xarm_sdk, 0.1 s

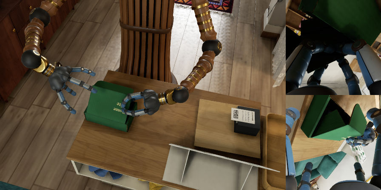R 727 -163 1028, -6 70 -71, 32 69 65, 195, tips 0 -107 179, 107 0 179, 0 107 179, -107 0 179. L 739 45 969, 26 -92 -28, 15 32 -94, 11, tips 0 15 176, 12 3 171, -2 -15 171, -14 0 175. Base. Camera 1537 283 2119, -61 -11 -78, -19 98 1
right.set_servo_cartesian([727.3, -162.8, 1028.3, 137.6, -15.1, 168.8])
right.set_gripper_position(847)
right.move_thumb(0.0, -107.3, 179.2)
right.move_index(106.6, 0.1, 179.0)
right.move_middle(0.1, 107.0, 179.2)
right.move_ring(-106.5, -0.3, 179.3)
left.set_servo_cartesian([738.8, 44.8, 969.1, -106.5, 12.7, -167.9])
left.set_gripper_position(46)
left.move_thumb(0.0, 15.0, 175.6)
left.move_index(12.4, 2.6, 170.8)
left.move_middle(-1.9, -15.2, 171.3)
left.move_ring(-14.3, 0.5, 174.9)
base.move(0.0, 0.0, 0.0)

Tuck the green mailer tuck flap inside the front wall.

right.set_servo_cartesian([728.0, -157.2, 1026.8, 140.3, -17.6, 170.1])
right.set_gripper_position(846)
right.move_thumb(0.0, -106.5, 179.3)
right.move_index(106.5, 0.1, 179.1)
right.move_middle(0.1, 106.9, 179.3)
right.move_ring(-106.4, -0.3, 179.4)
left.set_servo_cartesian([738.9, 44.6, 968.6, -106.4, 12.7, -167.8])
left.set_gripper_position(0)
left.move_thumb(-3.0, 9.0, 172.3)
left.move_index(1.4, -2.4, 162.9)
left.move_middle(3.1, -6.4, 166.4)
left.move_ring(-5.2, 9.9, 169.1)
